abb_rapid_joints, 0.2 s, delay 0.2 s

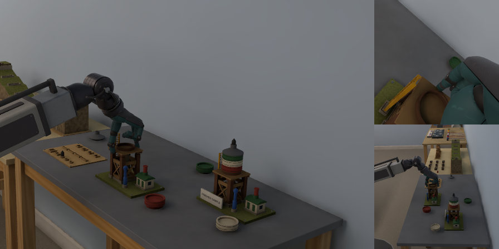R joints 6 107 69 0 -70 1, 683 -48 111, -1 1 -100, 99 -11 -1, 45, tips 15 0 122, 15 87 123, 7 33 76, -8 30 69, -17 31 61. Torso joints 512. Base. Camera -386 -1318 678, 69 66 -28, 70 -71 5
MoveAbsJ [5.7,106.9,69.4,-0.2,-70.4,0.9], vmax, fine, tool0;
g_MoveTo 45.2;
Set_thumb [14.7,-0.2,122.2];
Set_index [14.8,86.6,122.5];
Set_middle [6.7,33.3,75.8];
Set_ring [-8.0,29.6,68.6];
Set_little [-17.1,31.0,60.9];
Set_torso [512.2];
Set_base [0.0,0.0,0.0];

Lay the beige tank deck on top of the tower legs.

MoveAbsJ [5.2,106.3,71.4,-1.2,-70.3,1.8], vmax, fine, tool0;
g_MoveTo 30.5;
Set_thumb [15.6,17.3,122.2];
Set_index [15.9,69.2,122.6];
Set_middle [6.8,33.7,76.3];
Set_ring [-8.0,29.9,67.6];
Set_little [-16.5,30.8,61.9];
Set_base [0.0,0.1,0.0];
